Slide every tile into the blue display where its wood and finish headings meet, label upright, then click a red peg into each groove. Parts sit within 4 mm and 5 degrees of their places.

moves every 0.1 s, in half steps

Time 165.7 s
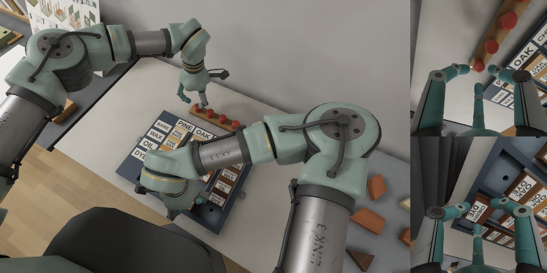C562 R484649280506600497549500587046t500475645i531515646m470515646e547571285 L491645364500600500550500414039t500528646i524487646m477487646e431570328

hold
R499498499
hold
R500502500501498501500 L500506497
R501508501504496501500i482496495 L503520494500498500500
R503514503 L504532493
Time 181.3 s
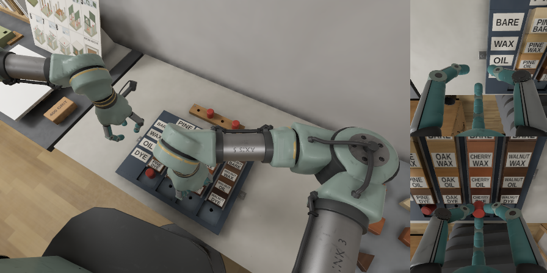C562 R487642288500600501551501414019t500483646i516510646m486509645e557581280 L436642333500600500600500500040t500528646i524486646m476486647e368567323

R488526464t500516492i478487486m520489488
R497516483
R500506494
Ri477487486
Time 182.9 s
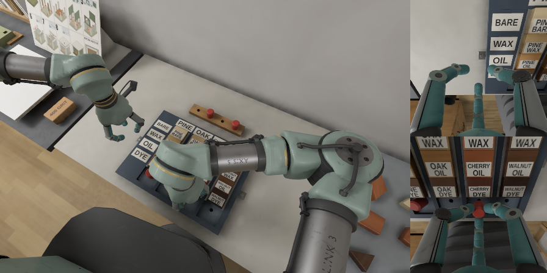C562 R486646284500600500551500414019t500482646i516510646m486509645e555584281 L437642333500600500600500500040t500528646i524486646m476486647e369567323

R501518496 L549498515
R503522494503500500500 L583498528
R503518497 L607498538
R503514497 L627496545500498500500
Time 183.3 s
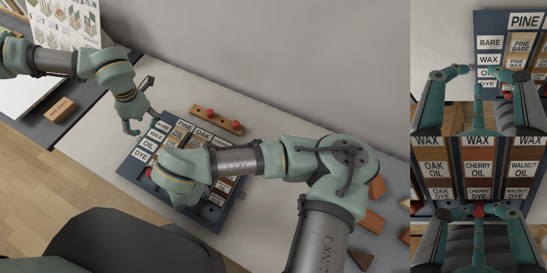C562 R486650284500600501551501414019t500482646i516510646m486509645e555586280 L448642338500600500600500500040t500528646i524486646m476486647e381567327

R501512499 L636496548
R500514497 L637496547
R500516497t500519490i474485483m523489486 L636498545
R500518497t500521488i472484480m526487483 L630496545
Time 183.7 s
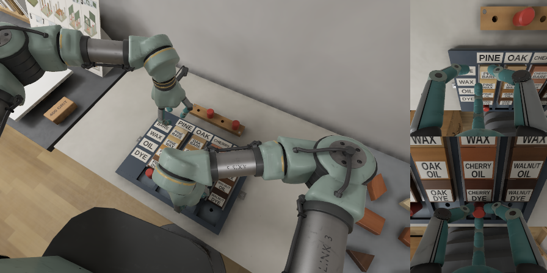C562 R486652284500600502551501414019t500483646i516510646m486509645e555588280 L475642347499600499600501500040t500528646i524486646m476486647e405568331

R501520496t500523487i469482477m528486481 L622498543
L610498540
Ri470482478 L600502536
R501502496 L584508530
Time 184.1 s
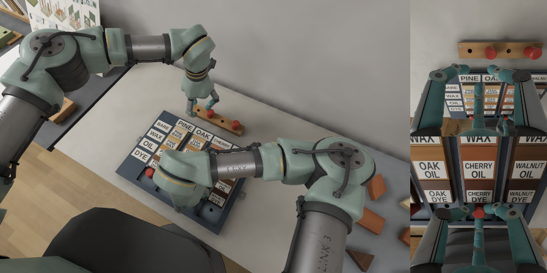C562 R486653284500600502551502414019t500483645i516510646m486509645e555589280 L495642355500600499600500500040t500528646i524486646m476486647e428570329

R501494496 L566512523
L540512513
R501494496 L517506505
hold
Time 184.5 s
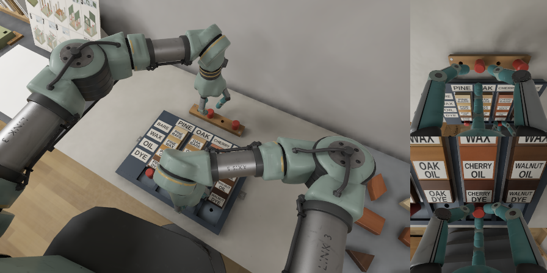C562 R486653284500600502551501414019t500483646i516510646m486509645e555589280 L502645358500600500600500500040t500528646i524486646m476486647e440573325

R500494497
hold
L498498496
R500494497501500499500
hold
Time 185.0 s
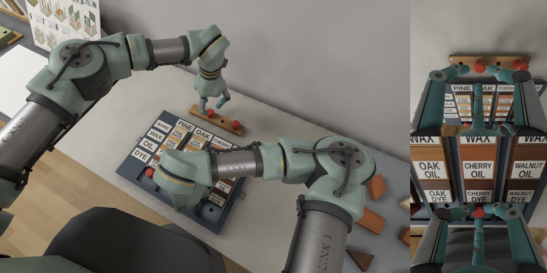C562 R486653284500600502551501414019t500483645i516510646m486509645e555588280 L502645357500600500600500500040t500528646i524486646m476486647e440573325

hold
Ri469483477
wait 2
L496496496
hold
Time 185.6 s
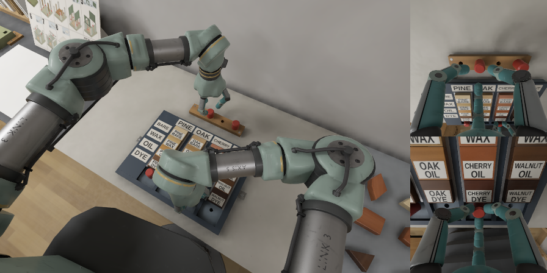C562 R486653284500600502551502414019t500483645i516510646m486509645e555588281 L502645357500600500600500500040t500528646i524486646m476486647e439573325

hold
hold
L498512496
L500526494500498500500
L500536494
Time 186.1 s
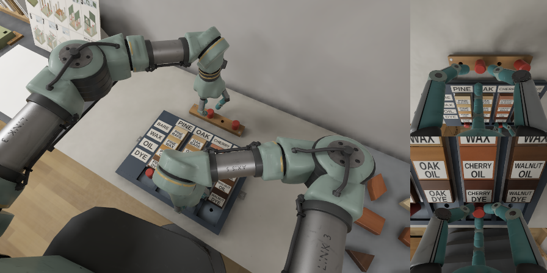C562 R486653284500600502551502414019t500483645i516510646m486509645e555588281 L501646357500600500600500501040t500528646i524486646m476486647e439574326

L500534494
L498524496
L498514496
hold
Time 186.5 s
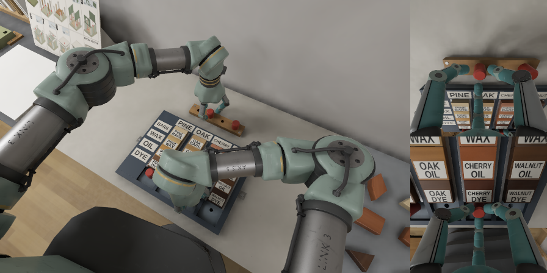C562 R486653284500600502551502414019t500483645i516510646m486509645e555588281 L502652357500600500600500501040t500528646i524486646m476486647e440578325

hold
hold
R500496497t500518491i476486484m522489487 Lt500496500i497502500m504503500
Rt500506498i491495496m508496497 Li496502500
R500498497t500499500i501500500m499500500 Lt500496500i496502500m505503500
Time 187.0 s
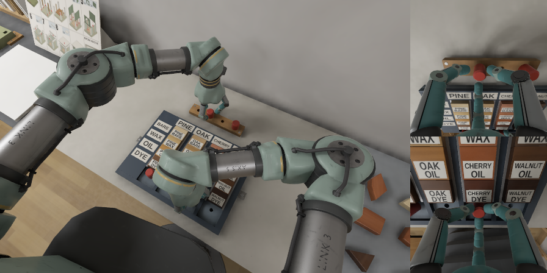C562 R486653284500600502551502414020t500482646i516510646m486509646e555588281 L502652357500600500600500501034t500525646i522487646m478488647e440578325

R501496499t500498500i502501500m498501500 Lt500496500i496502500m505503500
R504480498t500497499i502502499m498502499e510496495 Lt500496500i496502500m505503500
R513458501t500497499i503502499m497502499 Lt500496500i496502500m505503500
R538442509t500493500i505503500m493504500 Lt500496500i496503500m505503500
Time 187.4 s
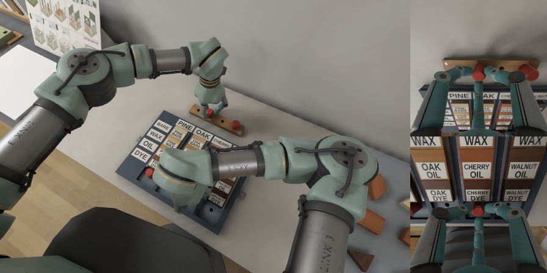C562 R487650284501600502551502414026t500479646i518512646m483511645e556587280 L502652357500600500600500501024t500521646i518489646m483491647e440578325

R570440519i505502501 Lt500501500i496503500m501500499
R601456526499500501500i504501501m495502501 Lt500496498i495503497m507504496
R621476531 Lt500486493i483509490m519511489
R631492533497502500500 L500486497t500480490i478512486m524514485
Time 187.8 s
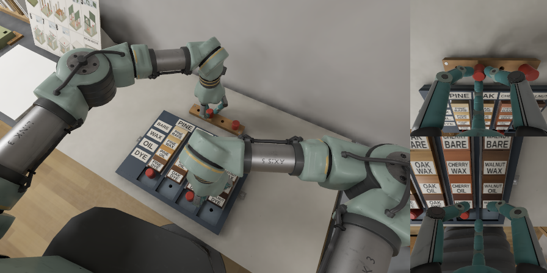C562 R502642288500600502551501414038t500473646i523514646m477514646e570579270 L502652357500600500600500501021t500520646i516491646m485492646e440578325

R634496535 L498470496i479512487m522513486
R633498534 L494452489t500482492
R631496535 L487442479
R626498533 L477446460
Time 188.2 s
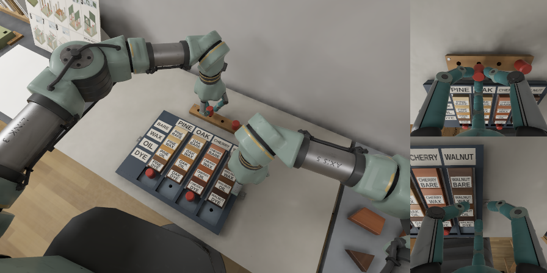C562 R523642294500600501550501413039t500473646i524514647m476514646e584576255 L502647356500600500600500501020t500519646i515491646m486492646e438574326

R618498532499500499500 L467458442
R596496527 L459476421
R573496522 L453486412t500481490i479513486m523514485
R540496510 L449494403t500479489i476514484m525516483
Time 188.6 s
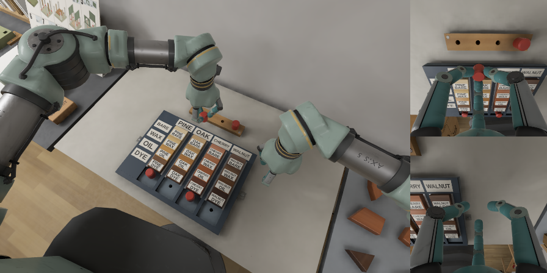C562 R545642300500600500550500413039t500473646i524514647m476514646e589574246 L496641344500600501600500501020t500519646i515491646m486492646e427568329

R519498504 L446498394t500477487i473516481m528517480
L441498384t500476486i472517480m529518478
L439498377
L436496372
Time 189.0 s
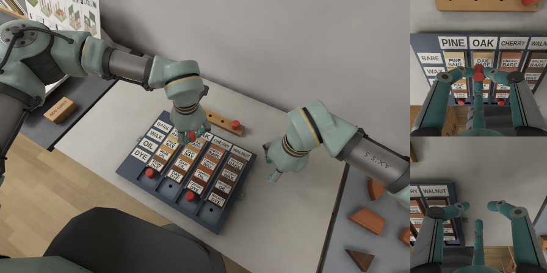C562 R548642300500600500550500413039t500473646i524514647m476514646e590574245 L486641324500600501600500501019t500519646i515491645m486492646e417567330

L433498366
L433502366
R496496499 L435510373
L449522400
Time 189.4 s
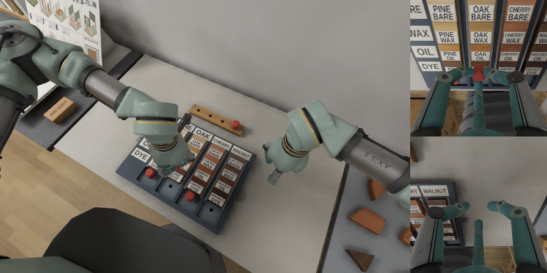C562 R548642300500600500550500413039t500473646i524514647m476514646e590574245 L476641304500600501600500501019t500519646i515491645m486492646e413568331

L464530430t500478488i475515482m526517481
L480528462t500480489i476515484m525516483
L491516483t500483492i481512488m520514487
hold
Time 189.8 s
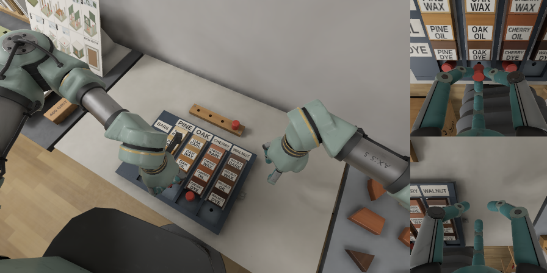C562 R547642300500600500550500413039t500473646i524514647m476514646e590574245 L470646293500600500600500501019t500519646i515491646m486492646e414572331

L499500499500502500500
hold
hold
hold
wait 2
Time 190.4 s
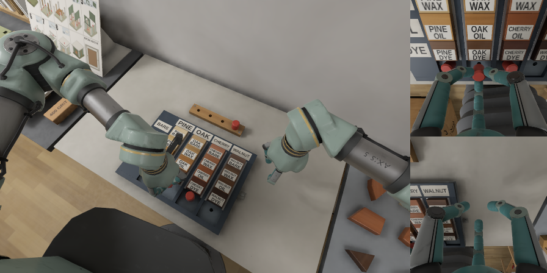C562 R547642300500600500550500413039t500473646i524514647m476514646e590574245 L470646293500600500600500501020t500519646i515491646m486492646e414572331

R496498499 L497498500
hold
hold
R496496499
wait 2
L499508499
R494498503 L497520497501500499500
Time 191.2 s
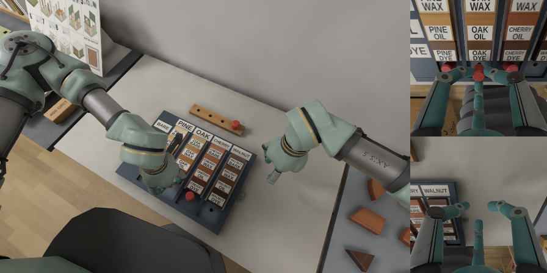C562 R547642300500600500550500413039t500473646i524514647m476514646e589574245 L470647293500600500600500501020t500519646i515491646m486492646e414573331

R487498520 L497524497
R473498546 L497518497
R454496578 L499514499
R440496605 L499514499
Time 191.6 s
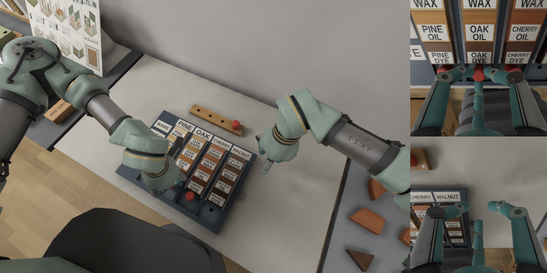C562 R542642310500600500550500414039t500473646i524514647m476514646e586574252 L470651293500600501600500501020t500519646i515491646m486492646e414575331

R429498623 L497514500
R426498628 L496516499t500480489i479515485m523516484
R428500627 L497518500t500477487i476516483m526517481
R435500620 L497520500t500475486i474517481m528518479
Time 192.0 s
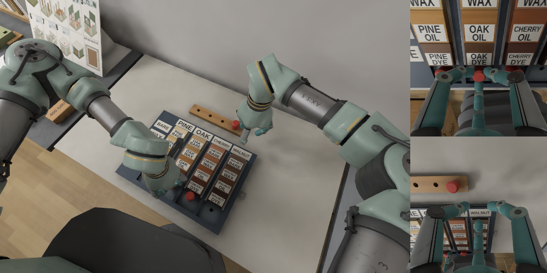C562 R530642332500600499550499413039t500473646i524514647m476514646e569574271 L470652293501600501600499500019t500519646i515491645m486492646e414577331

R447508598 L497518500t500475486
R459512574503498500500
R476512543 L499502499t500476487i472516480m530517478
R489508520 L499494499
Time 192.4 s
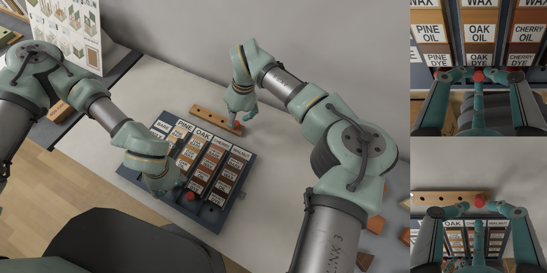C562 R523644344500600500551500414039t500473646i524514647m476514646e554576282 L470653293501600501600499500019t500519646i515491645m486492646e414578331

L499494499
hold
hold
hold
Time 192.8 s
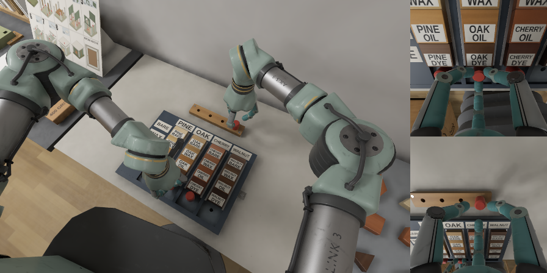C562 R523645345500600500551500414039t500473646i524514647m476514646e554576282 L470653293500600500600500500019t500519646i515491645m486492646e414577331

hold
R498496496
hold
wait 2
R501506496
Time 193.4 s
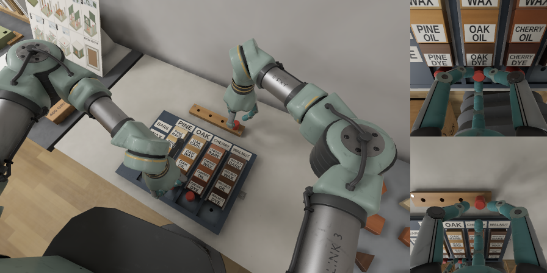C562 R523644345500600500551500414039t500473646i524514647m476514646e554576282 L470653293501600500600499500019t500519646i515491645m486492646e415577331

R503514494
R504522493
R501524493
R501524496
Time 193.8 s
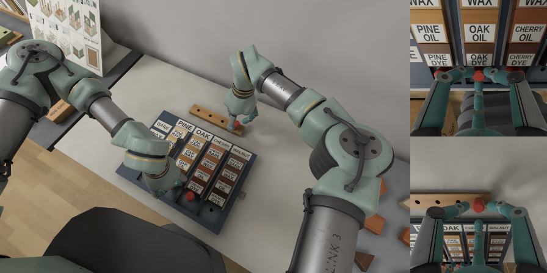C562 R524648344500600500551500414039t500473646i524514647m476514646e555578282 L470653293500600500600500500019t500519646i515491645m486492646e415577331

R500522497500500500500
R499518499
R497510497
R497504497
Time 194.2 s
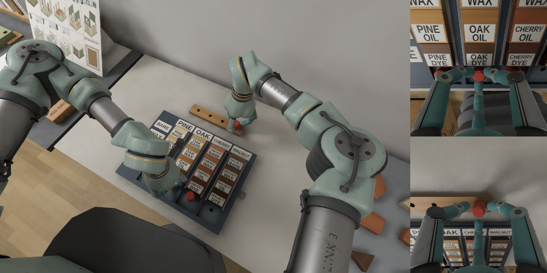C562 R524652344500600500551500414039t500473646i524514647m476514646e554581282 L470653293500600500600499500019t500519646i515491645m486492646e414577331

hold
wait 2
Rt500503500i497498500m503498500 Lt500482491i479514486m523514485
Rt500504500i496498500 Lt500494497i492505496m509505496
Ri496498500m504498500 L499498499t500501500i501500500m499500500
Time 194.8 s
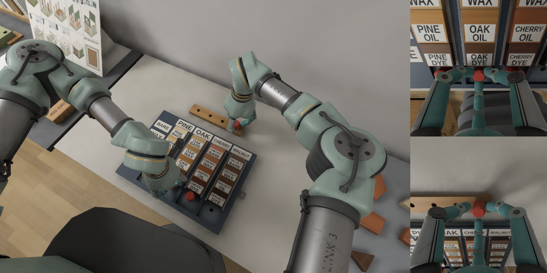C562 R524652344500600500551500414033t500475646i521512647m479512646e554581282 L470653293500600500600500501021t500520646i515491646m485492646e414577331

Rt500504500i496497500m504498500 L497496500t500502500i502499500m498499500
Rt500504500i496497500m504498500 L493476502t500503500i502498500m498498500
Ri496497500m504498500 L483454506t500503500i503498500m497498500
Rt500504500i495498500m504498500 L454438520t500512500i511494501m487492500
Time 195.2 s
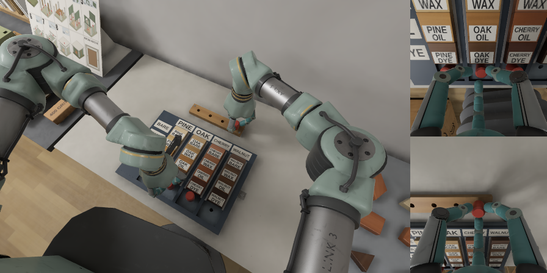C562 R524652345500600500551500414024t500479646i517510647m483510646e554581282 L469648294501600501600499500028t500524646i518489646m482490647e413575331

Rt500499500i500500499m504498500 L420440535t500519500i518490501m481489500
Ri500500499m504497500 L391458552t500515500
R497494497t500505498i492495496m506496497 L382478556499500501500
R499484499t500516493i480489489m516491490 L395494550t500502500
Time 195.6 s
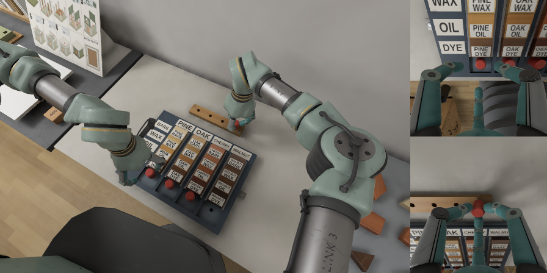C562 R523652344500600500551500414023t500478646i517510646m485509647e554581282 L453642301501600501600499501064t500541646i534480647m465480647e391568330

R500470497t500520491i476486486m520489486 L419498537t500501500i502499500m499499500
R500454492m520489487 L454498520
R498446479i479486487
R489448454
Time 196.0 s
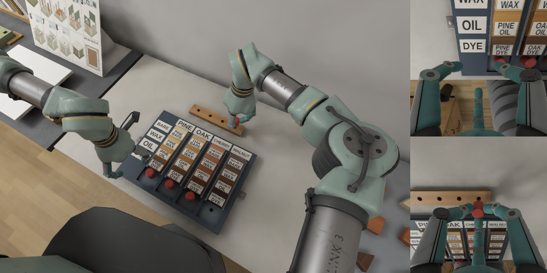C562 R523644343500600500551500414019t500481646i515509646m486508646e556577281 L442642307500600500600500501067t500541646i536479647m464479647e377567326

R481458427 L501498499
R471474405
R467488392t500520489i476484484m522487485e546504466 Le503502500
R464496384t500522488i474483482m525486483
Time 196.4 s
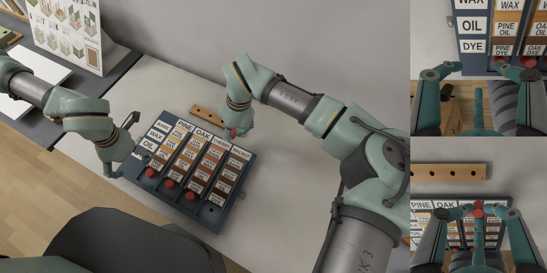C562 R518640327500600501551501414019t500481646i515509646m486508645e564573275 L442642307500600500600500501067t500541646i536479647m464479647e377567326

R462498377t500525486i471481479m527484480
R461496373
R459498365i472481479
R457498361
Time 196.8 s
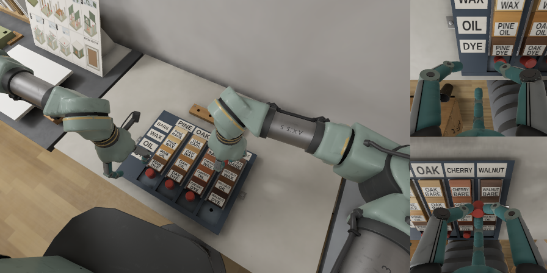C562 R511640304500600501551501414019t500481646i515509646m486508645e571575270 L442642307500600500600500501067t500541646i536479647m464479647e377567326

R456500360
R457502364
R459510374
R467522401
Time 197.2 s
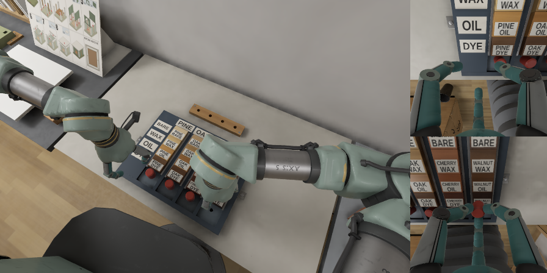C562 R503642281500600501551501414019t500481646i515509646m486508645e572578268 L442642307500600500600500501067t500541646i536479647m464479647e377567326

R478530430
R489526462t500519490i479483485m521488486
R495516485t500518491i481484487m519489488
hold
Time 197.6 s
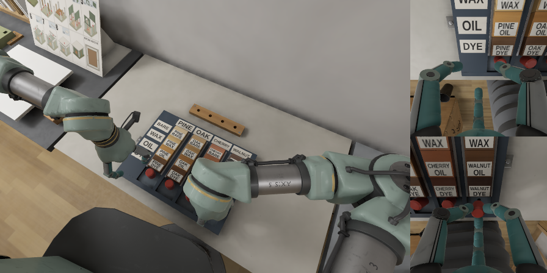C562 R501646275500600500551500414019t500481646i515509646m486508645e571583270 L442642307500600500600500501067t500541646i536479647m464479647e377567326

hold
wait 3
L503496497
R501498499
hold
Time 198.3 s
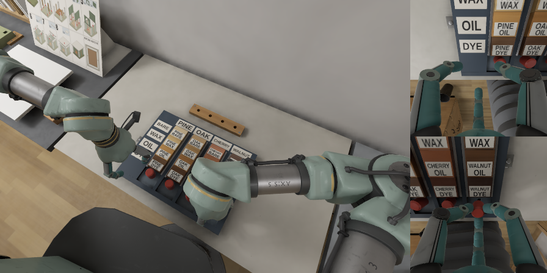C562 R501646275500600500551500414019t500481646i515509646m486508646e571583270 L443642307500600500600500501067t500541646i536479647m464479647e378567326

hold
L500498497
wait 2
R501508496503500500500
R501518493504500501500
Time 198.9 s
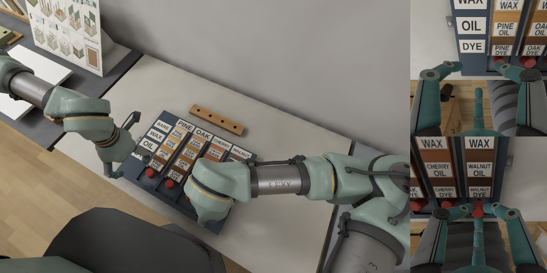C562 R501646275500600500551500414019t500481646i515509646m486508646e571583269 L443642307500600500600500501067t500541646i536479647m464479647e378567326

R503522491i481484487
R503518494503500500500
R501514496
R500514497
